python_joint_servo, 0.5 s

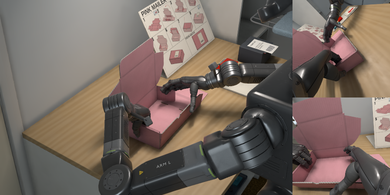R joints 32 50 -47 116 35 -36 80, 484 -103 68, 13 74 -66, 99 -10 8, 96, tips 15 -27 114, 21 121 114, 4 121 115, -12 118 114, -33 119 91. L joints 57 38 -58 95 84 -63 -41, 485 89 44, 7 -7 -100, -14 99 -8, 11, tips 15 -34 125, 24 -60 125, 6 -60 125, -8 -40 65, -21 -39 60. Torso joints 238. Base. Camera -301 944 1044, 54 -60 -59, -75 -67 0
right.servo_j([0.563, 0.870, -0.813, 2.023, 0.611, -0.625, 1.389])
right.gripper.move(0.096)
right.move_thumb(0.015, -0.027, 0.114)
right.move_index(0.021, 0.121, 0.114)
right.move_middle(0.004, 0.121, 0.115)
right.move_ring(-0.012, 0.118, 0.114)
right.move_little(-0.033, 0.119, 0.091)
left.servo_j([0.995, 0.667, -1.004, 1.655, 1.470, -1.100, -0.713])
left.gripper.move(0.011)
left.move_thumb(0.015, -0.034, 0.125)
left.move_index(0.024, -0.060, 0.125)
left.move_middle(0.006, -0.060, 0.125)
left.move_ring(-0.008, -0.040, 0.065)
left.move_little(-0.021, -0.039, 0.060)
torso.move(0.238)
base.move(0.000, 0.000, 0.000)

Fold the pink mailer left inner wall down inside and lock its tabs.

right.servo_j([0.714, 1.056, -0.892, 2.081, 0.929, -0.595, 1.123])
right.move_thumb(0.015, -0.036, 0.106)
right.move_index(0.021, 0.130, 0.107)
right.move_middle(0.004, 0.130, 0.109)
right.move_ring(-0.021, 0.140, 0.095)
right.move_little(-0.027, 0.119, 0.090)
left.servo_j([1.063, 0.643, -1.000, 1.657, 1.493, -1.197, -0.621])
left.gripper.move(0.022)
left.move_thumb(0.015, -0.023, 0.125)
left.move_index(0.022, -0.064, 0.123)
left.move_middle(0.006, -0.065, 0.122)
left.move_ring(-0.011, -0.045, 0.080)
left.move_little(-0.021, -0.039, 0.059)
base.move(0.000, 0.000, -0.001)
